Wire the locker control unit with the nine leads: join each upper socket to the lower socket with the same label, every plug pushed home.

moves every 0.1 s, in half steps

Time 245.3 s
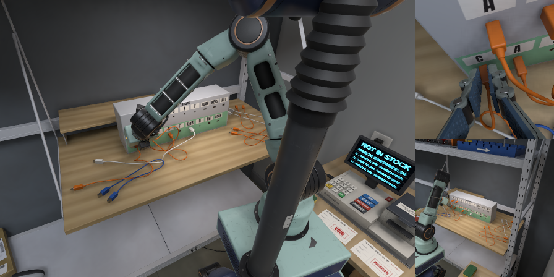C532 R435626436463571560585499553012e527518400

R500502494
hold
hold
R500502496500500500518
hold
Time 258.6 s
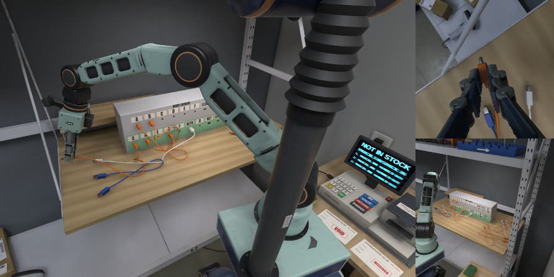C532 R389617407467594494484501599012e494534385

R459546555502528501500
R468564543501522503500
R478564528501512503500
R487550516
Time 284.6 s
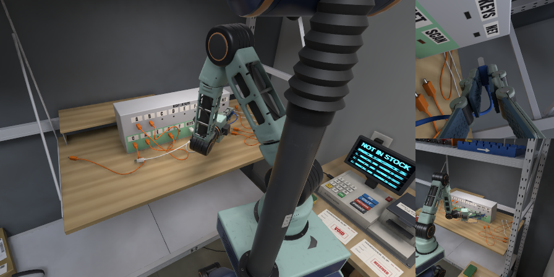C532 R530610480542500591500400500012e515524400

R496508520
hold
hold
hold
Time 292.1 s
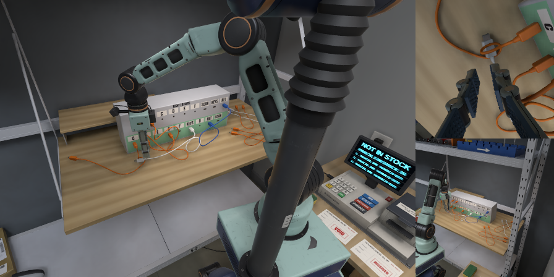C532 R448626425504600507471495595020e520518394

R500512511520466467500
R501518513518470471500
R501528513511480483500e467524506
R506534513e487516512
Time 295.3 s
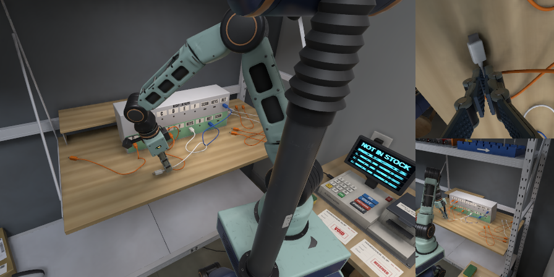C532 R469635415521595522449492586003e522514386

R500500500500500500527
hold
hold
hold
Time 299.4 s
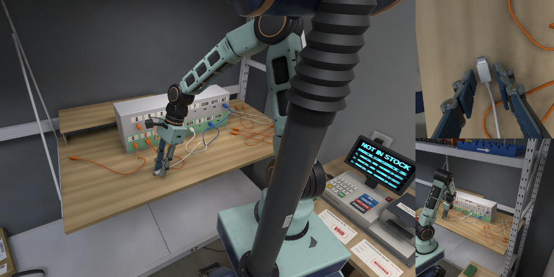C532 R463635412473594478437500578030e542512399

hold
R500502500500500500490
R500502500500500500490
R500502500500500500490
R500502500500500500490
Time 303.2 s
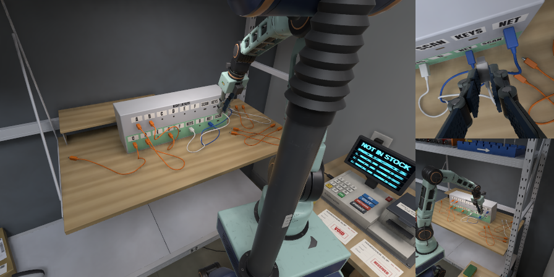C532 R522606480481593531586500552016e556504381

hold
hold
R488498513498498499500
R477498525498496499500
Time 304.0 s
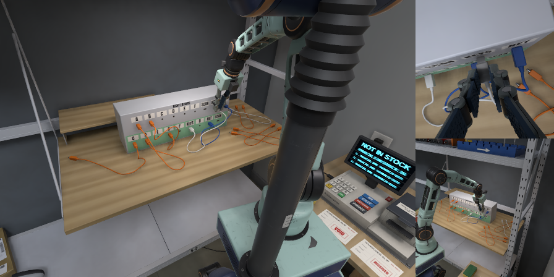C532 R517605485481593530585500553016e555506387

R493500512
R490500513
R491502511
hold
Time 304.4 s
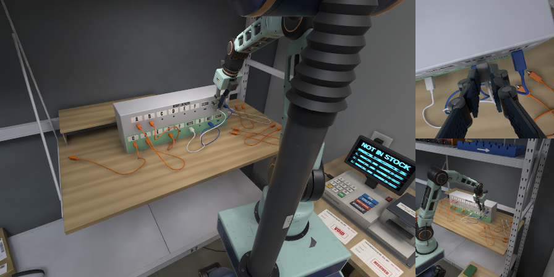C532 R517605486481594530585500553016e555506388

hold
R491502511
R489502517
R485502520
R489502517
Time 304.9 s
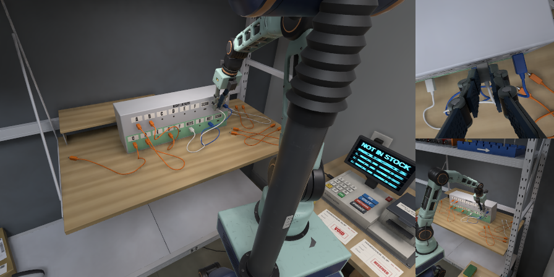C532 R516605487481594529585500553016e555507390

hold
R489502517
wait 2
R496502505
R501502496
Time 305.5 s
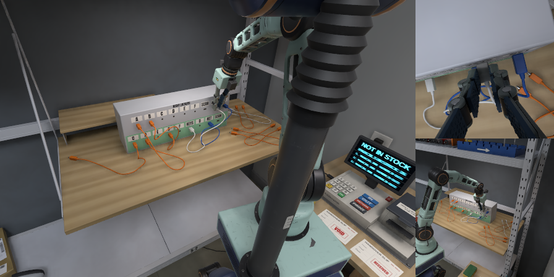C532 R516605487481594529585500553016e555507389

R502502494
hold
R502500494
hold
R502500494498500499515
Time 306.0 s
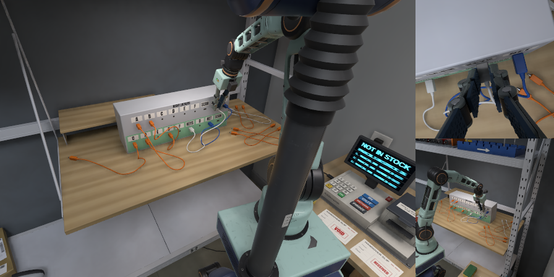C532 R516605487480593531585500553016e555506388

R501500496498500499512
R499500502
hold
hold
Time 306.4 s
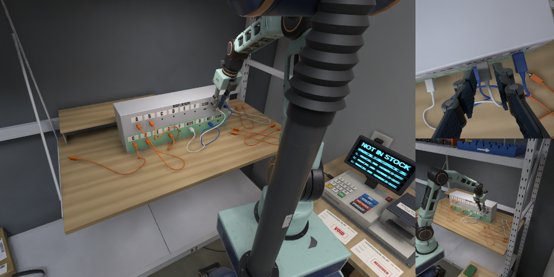C532 R516605487481593530585500553028e555506388

R501500498
R501500496
R501500496
hold
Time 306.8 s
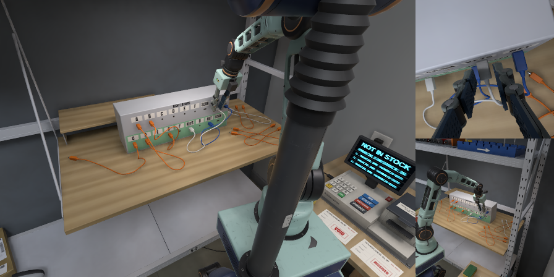C532 R516605486481593530585500553028e555506388

hold
R502500501500500500472
hold
R500500500
hold
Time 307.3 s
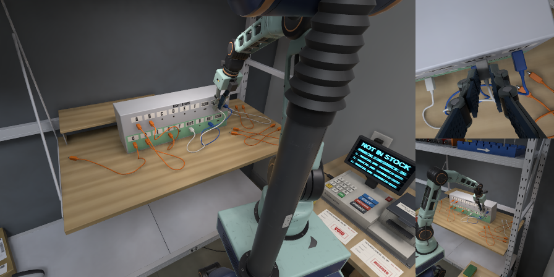C532 R517605486481593530585500553016e555506388

hold
hold
hold
R496500505
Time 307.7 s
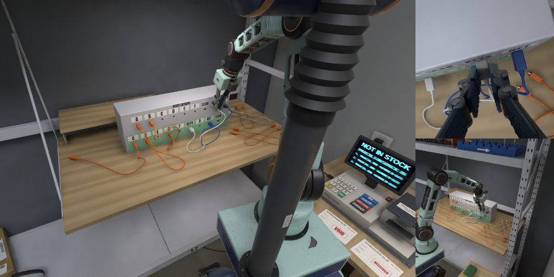C532 R517605486481593530585500553016e555506388

R494500509
R490500515
R485500520
hold
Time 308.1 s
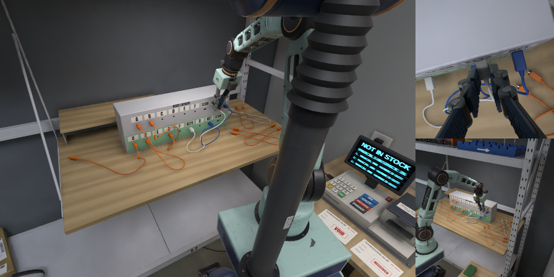C532 R517605486482594529585500553016e555507390

R485502520
hold
hold
R494502509
R501502496
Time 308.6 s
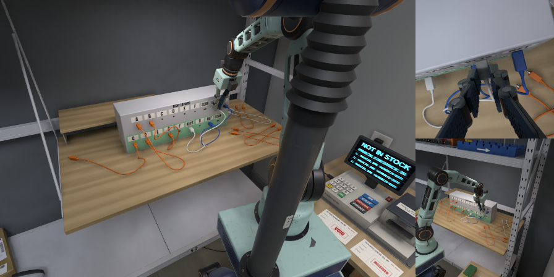C532 R517605486481594529585500553016e555507389

R502500494
R502500494
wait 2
R502500494498498499515
R502500494498498499514
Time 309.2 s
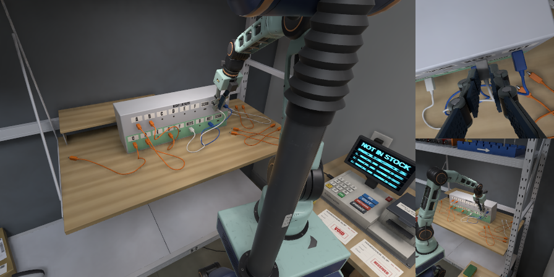C532 R517605486481593530585500553017e555506387

hold
hold
R505492498
R515478489500502500500
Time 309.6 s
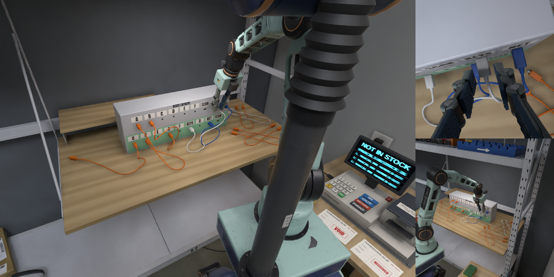C532 R517605485481593530585500553030e555506387

R532466489498510499500
R553464496493524497500
R565472511488536493500
R566486522487546490500
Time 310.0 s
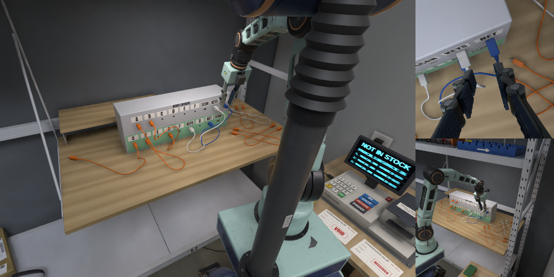C532 R528598484487595528592501539030e556505383

R567498531487554488500
R569506537488556487500
R571512537491558485500
R574514536496558488500
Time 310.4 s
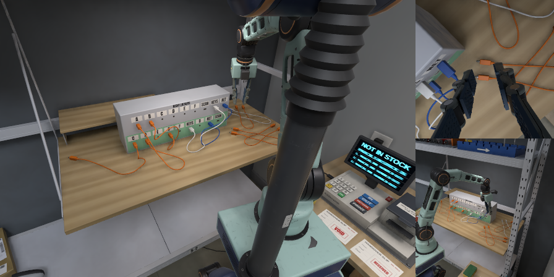C532 R543598491506598520600494498030e554508393

R580518537502556490500
R587524535506556491500
R591532532511556494500e506516528
R588536527516554498500
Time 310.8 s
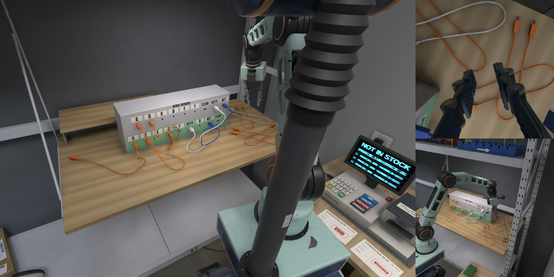C532 R559603498519597517592489462030e554513401

R591542519517554500500
R589546519518552503500
R582548516514540503500
R571550511509524504500
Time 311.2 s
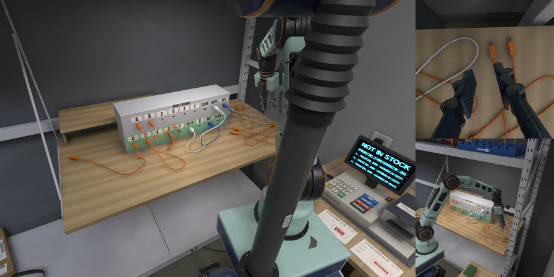C532 R581613502526595520568497426030e556516406

R550546509506512502500
R530536506
R514526502
hold
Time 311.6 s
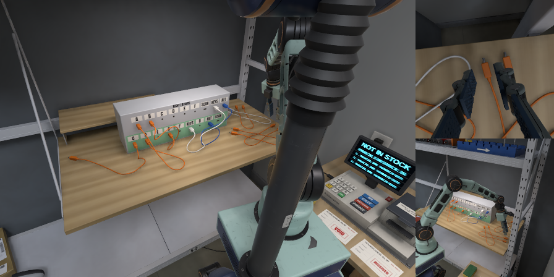C532 R588622504526594521564500423030e558518410

hold
hold
hold
R499522502500498500500
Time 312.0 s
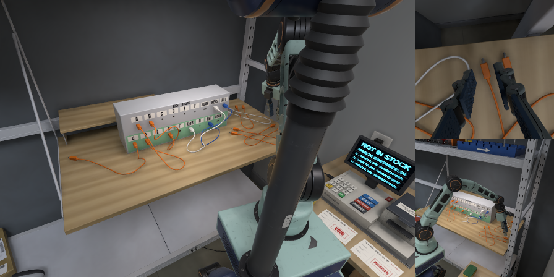C532 R588622503526594521564500423030e558518410

R499542502500496500500
R499550502
R499546502
R498536499
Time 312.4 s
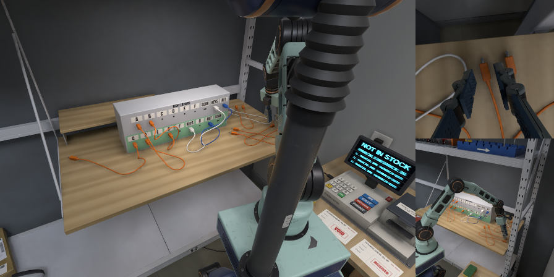C532 R588630504526594521565499424030e558521414

R498526499
R500514500
R500510500
hold
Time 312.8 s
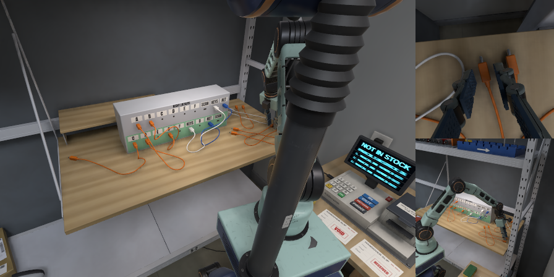C532 R588635504526594522565500424030e558522415

R500506500500500500500
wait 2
R500506500500500500490
R500506500500500500490
R500506500500500500490
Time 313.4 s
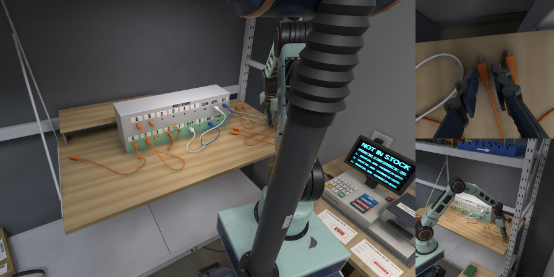C532 R588635504526594522565500424020e558522415

R497506501500500500477
hold
hold
hold
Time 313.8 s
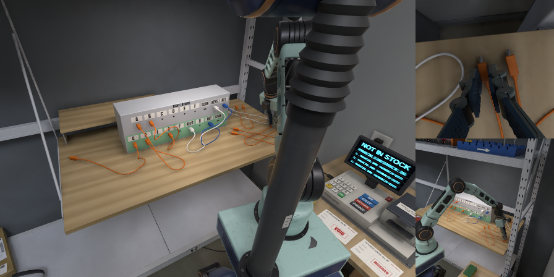C532 R588635504526594522565500424012e558522415

hold
R498498499
R496484499
R492464493500498500500
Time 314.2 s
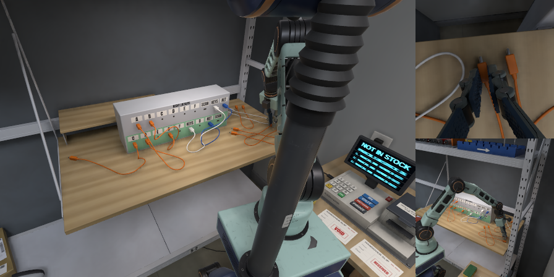C532 R588633503526594522565500424012e558521414

R485450483500496500500
R474442468497490501500
R461436456496482500500
R452434442493472501500
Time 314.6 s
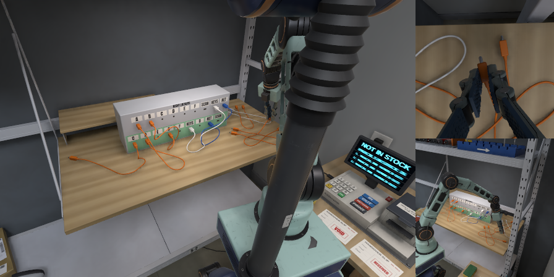C532 R581620496523594523573499431012e557514404

R444438435490466503500
R440442430485462505500
R436446429478460506500
R430450429472462510500
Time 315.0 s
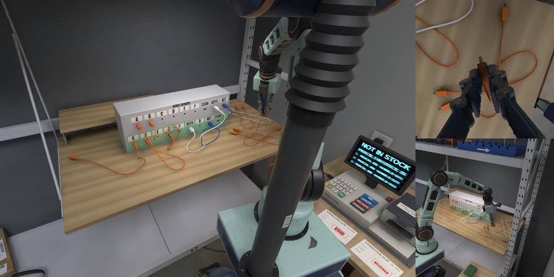C532 R567608481514597518589496455012e558506388

R421456434470462511500
R411464443471462514500
R405472453472464517500
R396480465475462518500
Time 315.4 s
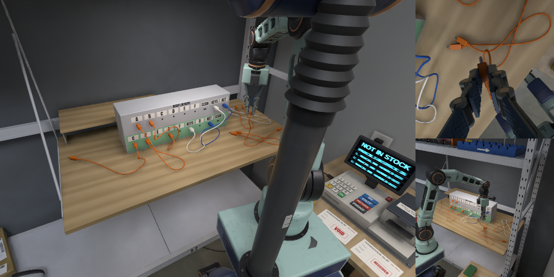C532 R548600470501600500598499482012e557505385

R392490478482462519500
R390500490493462517500
R390508501507462516500
R387518506520458515500
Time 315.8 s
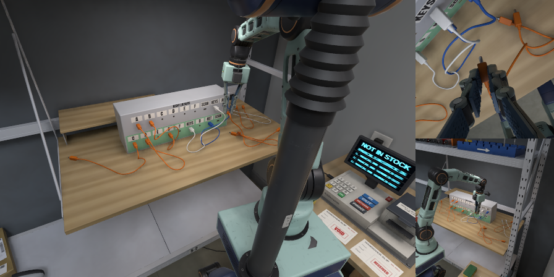C532 R524600468490599497599510511012e554507389

R392526511530456510500
R403540511538458507500
R422560512541460506500
R449576510537464504500
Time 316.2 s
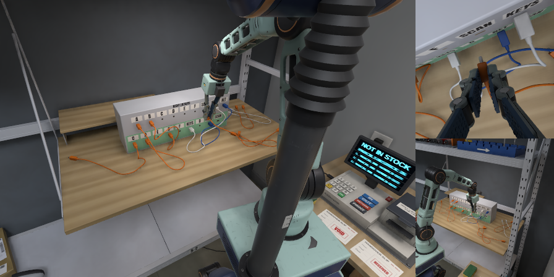C532 R505611471484597520590506544012e551506386

R475580507528476500500
R492572503517486500500
R499556502e499510523
R503534503503500499500e501508520
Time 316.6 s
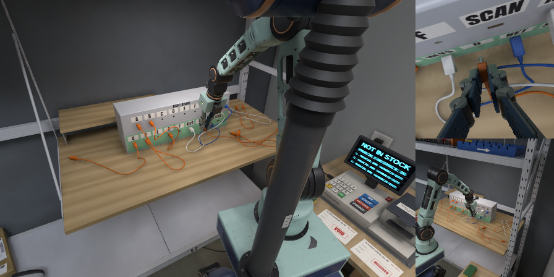C532 R503624472482594528585501552012e550507389

R502514501
hold
hold
hold
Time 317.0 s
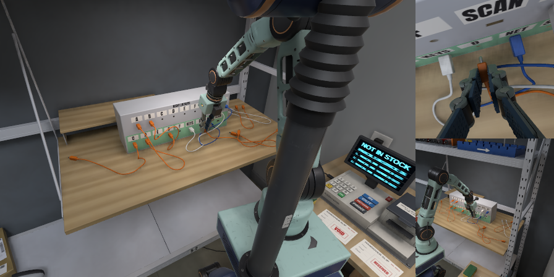C532 R503626472482594529586500552012e550508390

R500498506500498500500
R500498511
R497498512500498500500
R493500512
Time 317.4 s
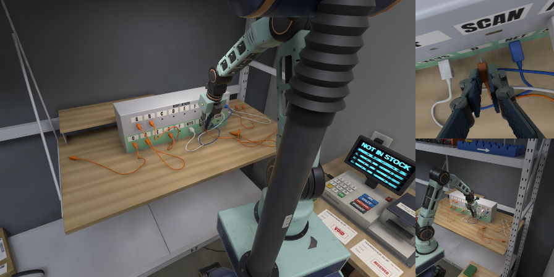C532 R503626474482594528585500553012e550508392

R491500511
R493500512
R493500512
R493502512
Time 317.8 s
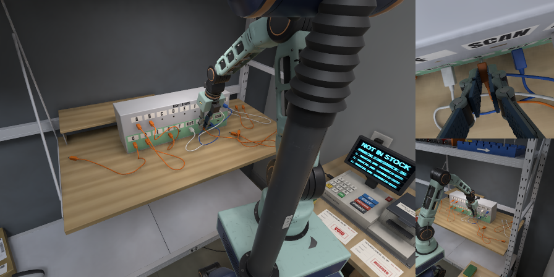C532 R501625476482594528585500553012e549509394

R492502514
R491502516
R491502518
R490502520
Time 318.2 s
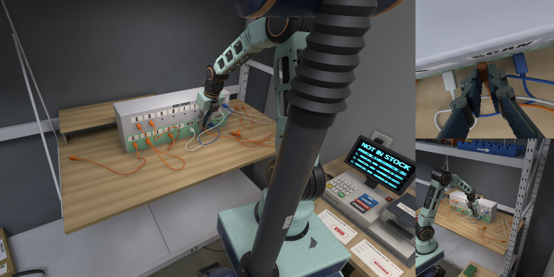C532 R500625477482595527585500553012e548510395

R491502516
hold
hold
R498502506
R503502497
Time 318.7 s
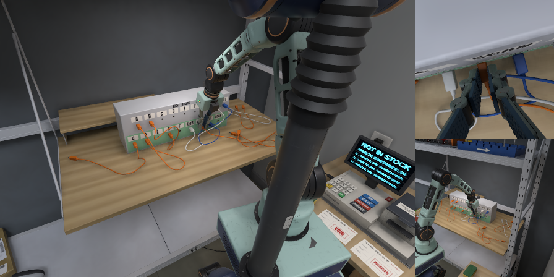C532 R500625477482595527585500553012e548510395

R504502495
hold
hold
R503502497498500499518
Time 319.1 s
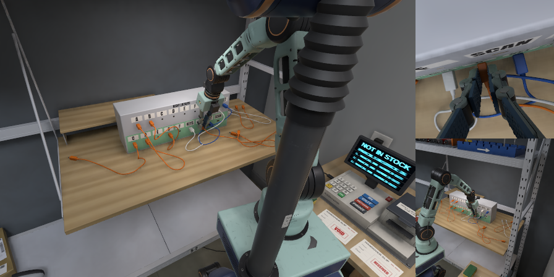C532 R500625477482594529585500553012e549509394

hold
hold
hold
hold
hold
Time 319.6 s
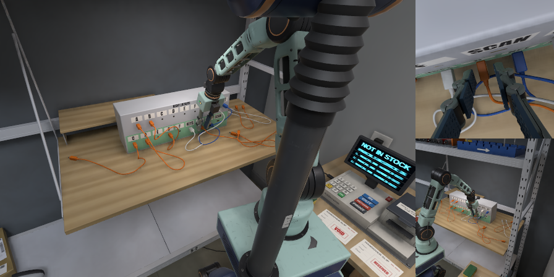C532 R501626477482594528585500553030e549510394

R504490495
R511476483
R523466470494504498500
R532462459488508493500
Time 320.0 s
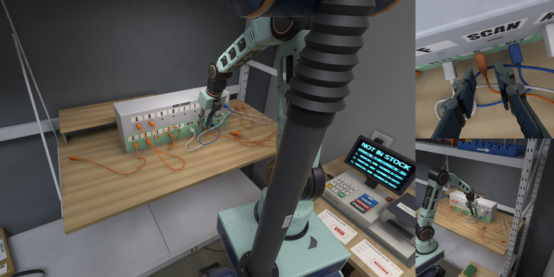C532 R502622474482594528585501553030e550507389

R538462453479512487500
R545464447474514485500
R549468447470512484500
R552474446468512483500
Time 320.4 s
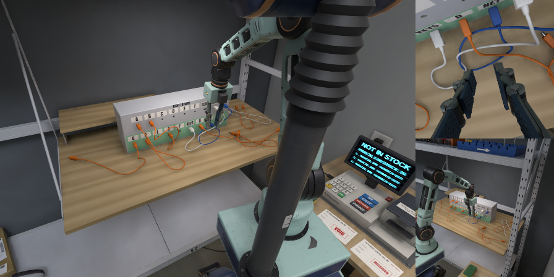C532 R512614462493599511590501544030e551505383

R557476454468514483500
R567480467469516485500
R571486485472520489500
R571492505474524490500
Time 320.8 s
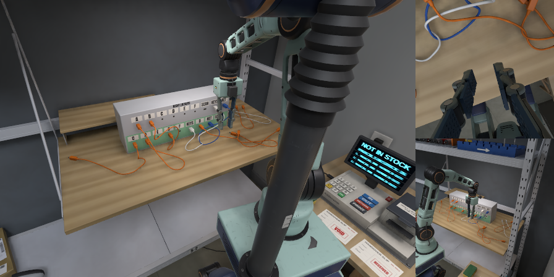C532 R524609455502600492594501535030e553506386

R568498523481528493500
R564502534493532497500
R562504540498530499500
R562506544502526501500
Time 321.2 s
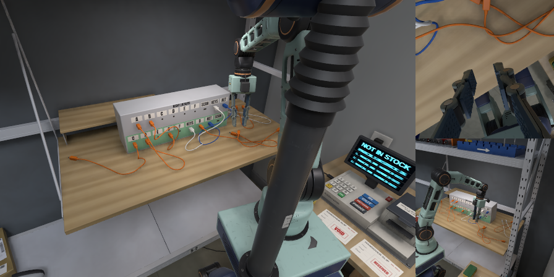C532 R540609460502598481599500511030e555509394

R551510540504518500500
R538512528503508499500
R523510518
R510506506
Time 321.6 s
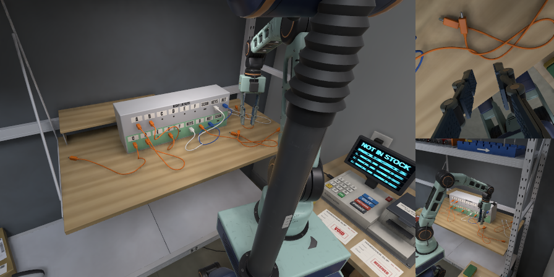C532 R549611467500598482600500503030e557511398

R502500501
hold
hold
R509504515502506501500
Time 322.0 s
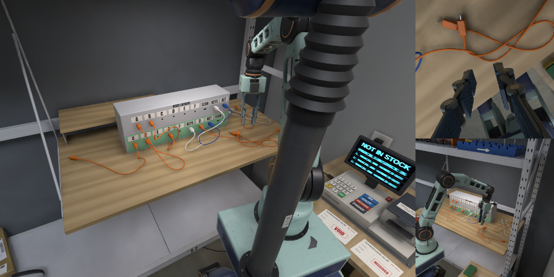C532 R549611467501598482600500503030e557511398

R519508527502512501500
R521510528504526500500
R515510521509540499500
R512508518512550498500
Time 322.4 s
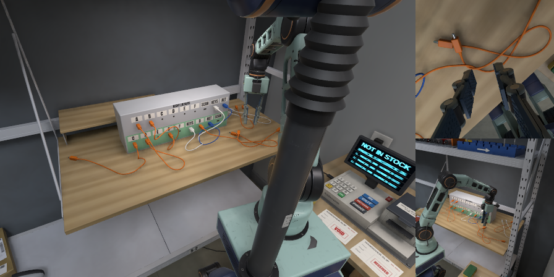C532 R553613472498599486599500485030e558512400

R511510520512556496500
R511512522512558496500
R507510520512558496500
R501514520511558494500
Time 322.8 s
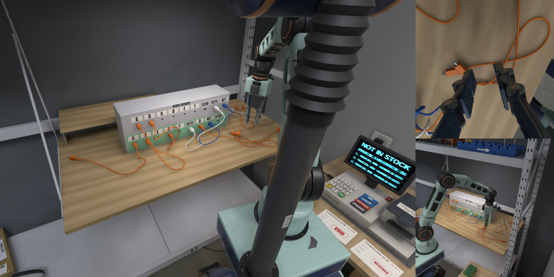C532 R555615476496600495586501450030e557511399

R494516521510558491500
R485514516508558490500
R477512508506560490500
R473510504506558490500
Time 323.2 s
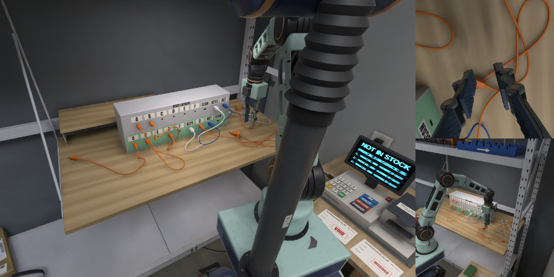C532 R552618480503600502552500414030e552511399

R473510502505558487500
R476508501503552488500
R476508501502544490500
R474510500502530494500
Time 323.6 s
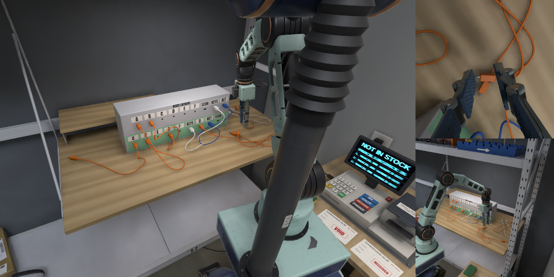C532 R547620481512599501515499401030e545513400

R474510500501516496500
R482506501501506498500
hold
hold
